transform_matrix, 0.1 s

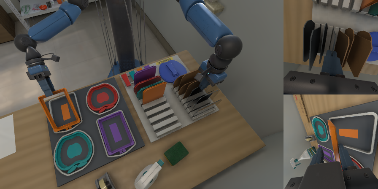R 454 -443 149, 73 10 -67, -66 -9 -74, 42. L 631 222 172, 0 0 -100, -99 -14 0, 1. Base. Camera 901 -142 741, -47 14 -87, 29 96 0
right matrix: 0.138 -0.665 0.734 0.454 -0.990 -0.094 0.101 -0.443 0.002 -0.741 -0.671 0.149; gripper: 0.042
left matrix: 0.138 -0.990 -0.001 0.631 -0.990 -0.138 0.000 0.222 0.000 0.001 -1.000 0.172; gripper: 0.001
base: 0.000 0.000 0.000

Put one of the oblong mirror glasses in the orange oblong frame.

right matrix: 0.138 -0.691 0.710 0.447 -0.990 -0.097 0.098 -0.444 0.001 -0.716 -0.698 0.137
left matrix: 0.138 -0.990 0.001 0.630 -0.990 -0.138 -0.009 0.222 0.009 0.000 -1.000 0.190; gripper: 0.000
